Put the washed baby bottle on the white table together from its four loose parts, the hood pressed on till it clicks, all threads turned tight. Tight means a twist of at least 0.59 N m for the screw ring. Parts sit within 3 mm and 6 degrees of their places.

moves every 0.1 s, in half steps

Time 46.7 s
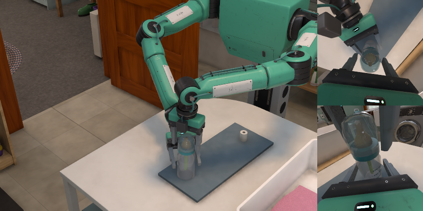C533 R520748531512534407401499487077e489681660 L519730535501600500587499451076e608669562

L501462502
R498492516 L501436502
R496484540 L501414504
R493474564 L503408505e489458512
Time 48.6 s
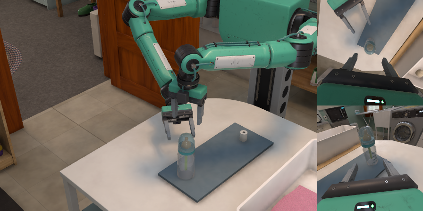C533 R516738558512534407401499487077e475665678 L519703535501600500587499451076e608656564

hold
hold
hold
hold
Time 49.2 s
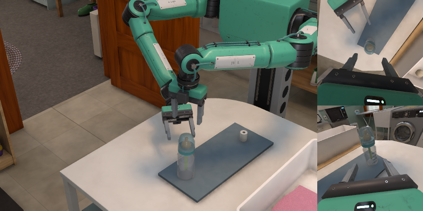C533 R516738558512534407401499487077e475665678 L519703535501600500587499451076e608656564

done
